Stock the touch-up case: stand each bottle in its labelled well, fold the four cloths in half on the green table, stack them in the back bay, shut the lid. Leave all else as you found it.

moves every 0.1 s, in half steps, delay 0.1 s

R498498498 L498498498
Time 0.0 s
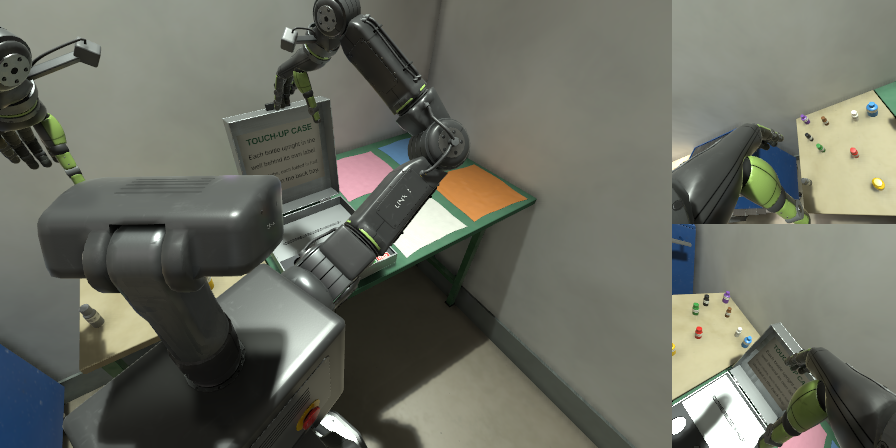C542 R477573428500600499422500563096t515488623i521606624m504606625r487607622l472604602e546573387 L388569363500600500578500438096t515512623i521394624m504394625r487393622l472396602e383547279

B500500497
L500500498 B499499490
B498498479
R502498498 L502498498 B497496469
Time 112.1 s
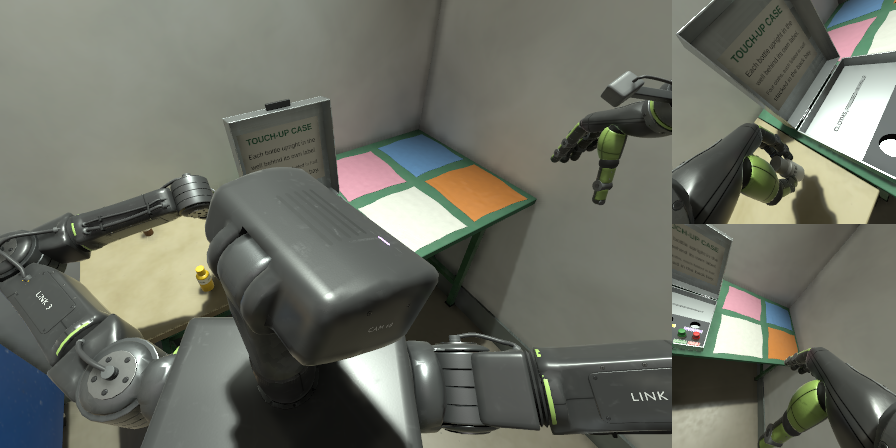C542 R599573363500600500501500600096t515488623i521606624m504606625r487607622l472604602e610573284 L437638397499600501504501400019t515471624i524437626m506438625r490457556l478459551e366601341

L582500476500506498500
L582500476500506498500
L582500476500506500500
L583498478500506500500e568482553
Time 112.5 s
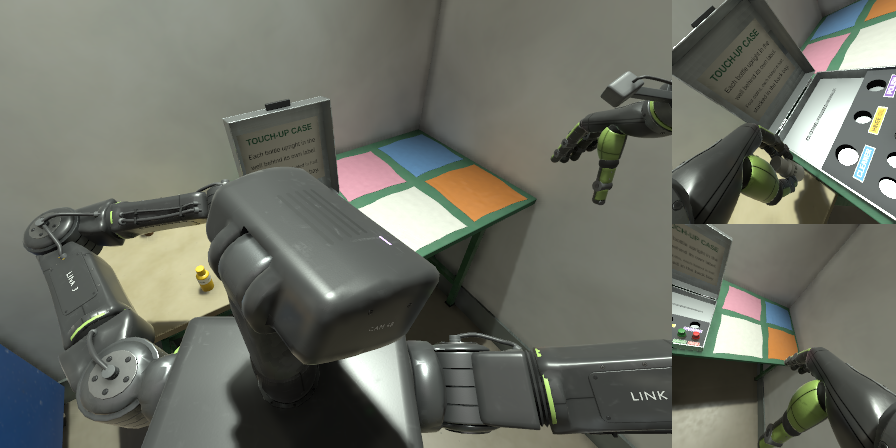C542 R599573364499600500501501600096t515488623i521606624m504606625r487607622l472604602e610574284 L455639391500600501500501400019t515471624i524437626m506438625r490457556l478459551e377599353

L581498478500506498500e574482547
L580500476500506498500e575484542
L580500476502506500500
L577500478502504500500
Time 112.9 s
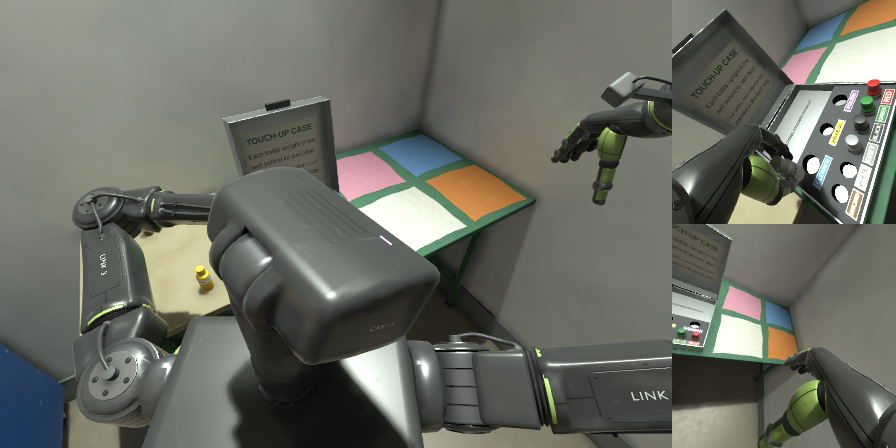C542 R599573364499600499501501600096t515488623i521606624m504606625r487607622l472604602e610574284 L474639386500600501495501400019t515471624i524437626m506438625r490457556l478459551e393596364

L569502479500504498500
L551514484500504498500
L533526489
L516534495
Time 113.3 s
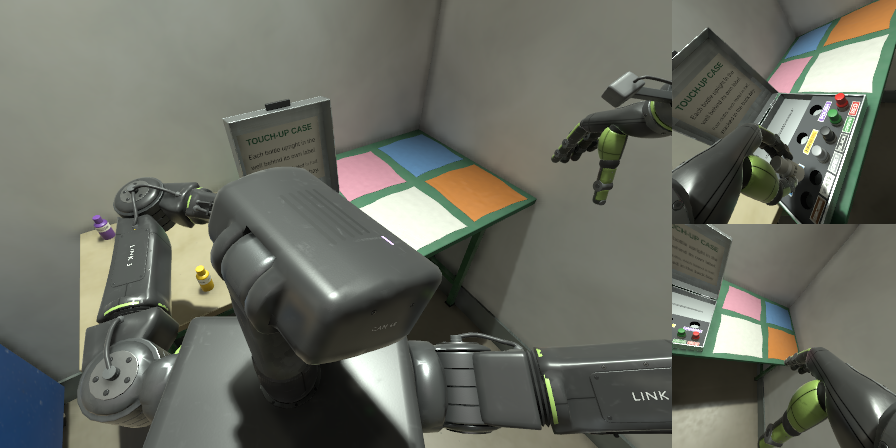C542 R599573364499600499501501600096t515488623i521606624m504606625r487607622l472604602e610573284 L487641382500600502493502400019t515471624i524437626m506438625r490457556l478459551e409595370

L504538498
L500536500
L498528500
L498516500
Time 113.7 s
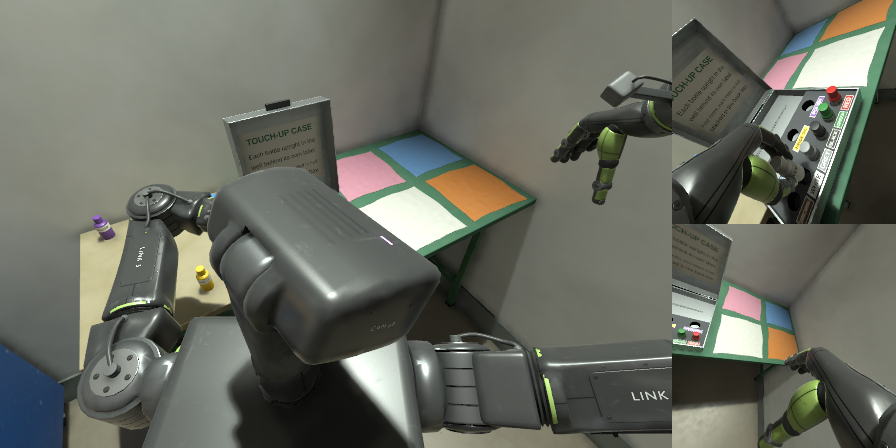C542 R599573364499600499501501600096t515488623i521606624m504606625r487607622l472604602e610573284 L489649382500600502493502400019t515471624i524437626m506438625r490457556l478459551e411600372

hold
Lt500486496m500507497
hold
L498498498
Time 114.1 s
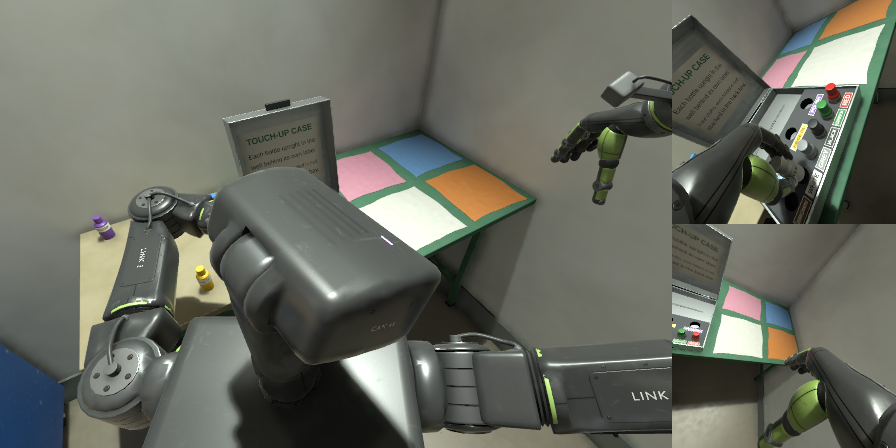C542 R599573364499600499501501600096t515488623i521606624m504606625r487607622l472604602e610573284 L489651382501600502493502400019t515471624i524437626m506438625r490457556l478459551e411601372

L498502496
L500506496
L500508496
L498508498
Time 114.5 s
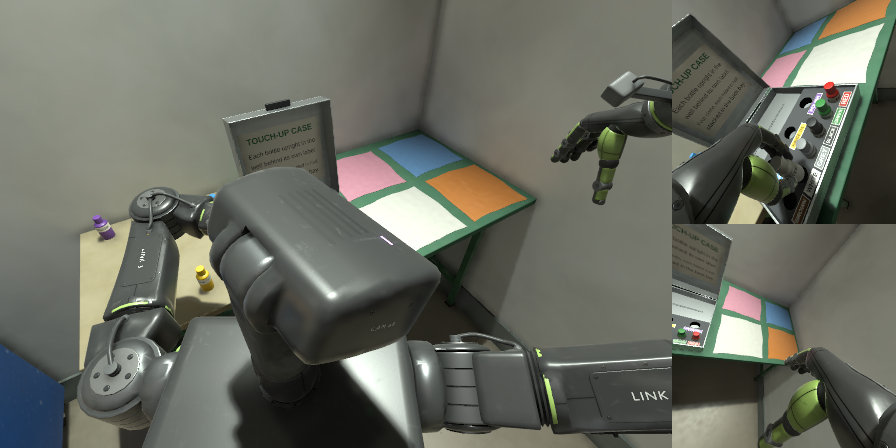C542 R599573364499600500501500600096t515488623i521606624m504606625r487607622l472604602e610573284 L489652381501600502493502400018t514471624i524437626m506438625r490457556l478459551e412601372

L498508498
L498508500
L498506500e504494500
L498506500e506494500
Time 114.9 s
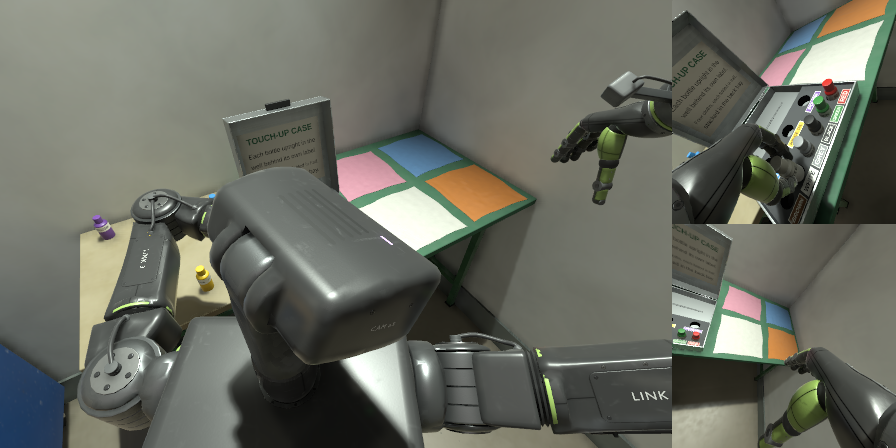C542 R599573364499600500501500600096t515488623i521606624m504606625r487607622l472604602e610573284 L489654381501600502492502400018t514471624i524437626m506438625r490457556l478459551e412603372

L498506498e504500500
L498506498e504504500
Le504502500
Lt501490497i499506498m500504498l500499500
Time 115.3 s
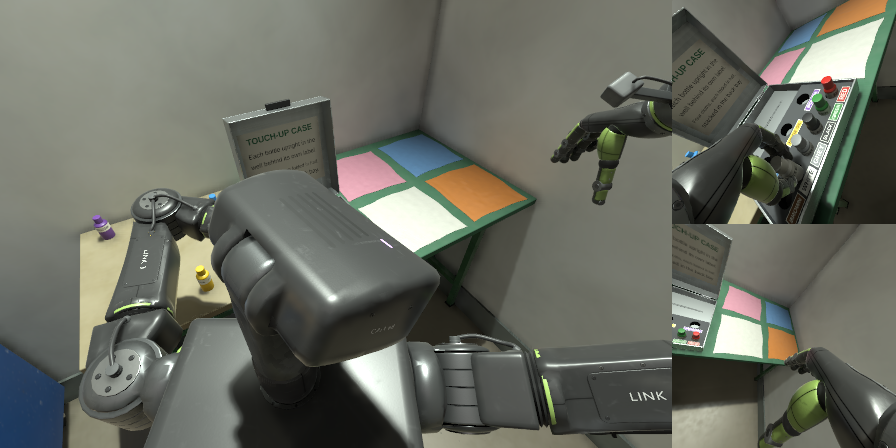C542 R599573364499600499501501600096t515488623i521606624m504606625r487607622l472604602e610574284 L489655381500600502493502400018t514471624i524437626m506438625r490457556l478459551e412602372

hold
hold
L498506500
L498512500
L498516500
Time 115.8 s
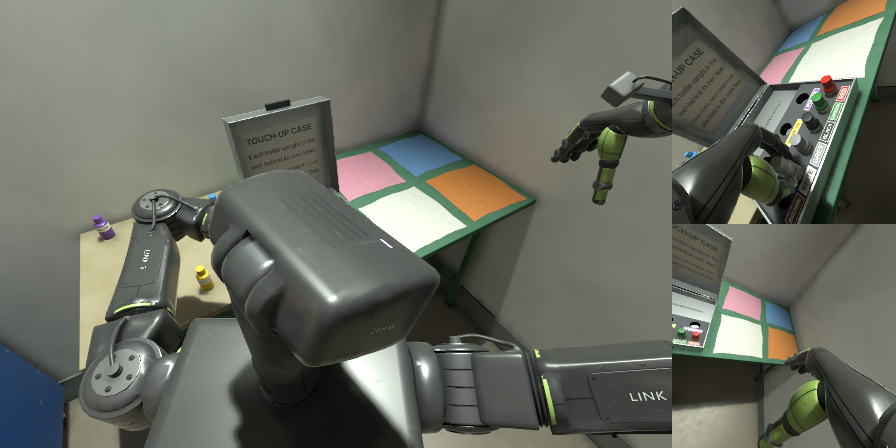C542 R599573364499600499501501600096t515488623i521606624m504606625r487607622l472604602e610573284 L489656381500600502493502400019t514471624i524437625m506437625r490457556l478458551e412603372

L500516500
L500514500t502489497i499507498m500505498
L498512500
L498508498t502488497
